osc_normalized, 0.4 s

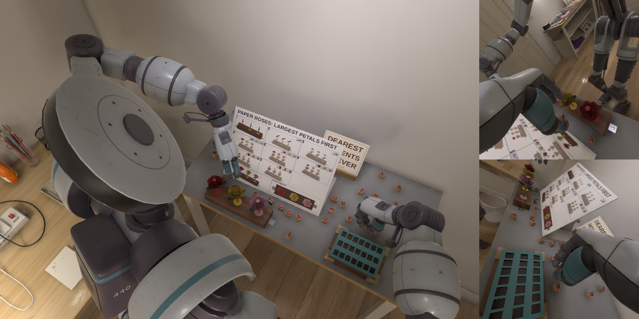R 623 -253 93, 1 -1 -100, 13 99 -1, 3, tips 21 45 153, 33 67 154, 9 70 154. L 387 194 188, 1 -1 -100, 26 97 -1, 50, tips 22 -22 153, 33 -93 154, 9 -93 154. Base. Camera 53 -397 1200, 31 48 -82, 77 -63 -8

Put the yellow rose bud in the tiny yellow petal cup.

[-0.379, 0.565, 0.138, 0.005, 0.004, 0.142, 1.00, 0.004, 0.002, 0.006, 0.000, 0.000, 0.000, 0.000, 0.000, 0.000, -0.012, 0.700, 0.035, -0.004, 0.001, 0.174, 0.15, 0.000, 0.000, 0.000, 0.000, 0.000, 0.000, 0.000, 0.000, 0.000, 0.000, 0.000, 0.000]
